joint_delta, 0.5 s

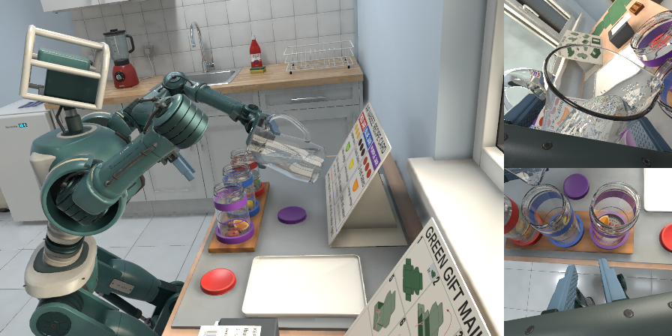R joints 124 25 -84 137 101 -95 119, 295 -69 201, 47 -6 -88, -12 -99 0, 31. L joints 113 24 -126 82 -149 -43 7, 526 -57 219, -2 -98 -21, -42 20 -89, 101. Torso joints 262. Base. Camera 265 -1125 637, 17 90 -39, 96 -24 -12

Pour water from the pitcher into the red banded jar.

R501499501501501500503500 L484531542536498538407490 B500500500
